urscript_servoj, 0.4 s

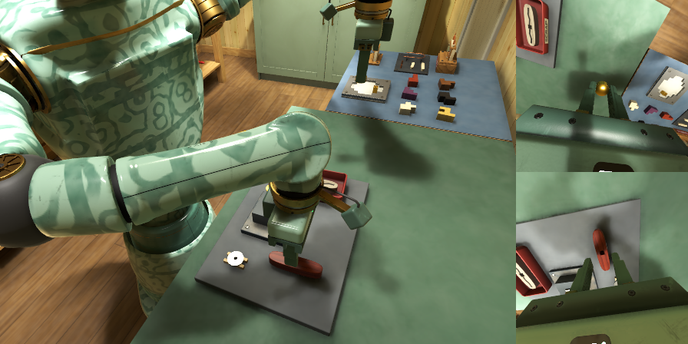R joints 100 18 -92 77 -123 106 9, 564 -79 934, 0 1 -100, 28 -96 -1, 36. L joints 140 57 -123 104 143 -105 93, 481 325 1047, 1 0 -100, -35 94 0, 23. Torso joints 273. Base. Camera 715 -331 1368, -48 56 -67, 79 60 -6
servoj([1.7526, 0.3183, -1.6043, 1.3435, -2.1468, 1.8559, 0.1518]) # right
rq_move(172) # right
servoj([2.4411, 0.9926, -2.1465, 1.8100, 2.4932, -1.8245, 1.6313]) # left
rq_move(202) # left
set_torso([0.273])
set_base([0.000, 0.000, 0.0000])

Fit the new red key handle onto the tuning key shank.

servoj([1.7074, 0.3095, -1.6165, 1.3314, -2.1663, 1.8142, 0.1703]) # right
servoj([2.4410, 0.9918, -2.1463, 1.8092, 2.4938, -1.8247, 1.6313]) # left
rq_move(255) # left
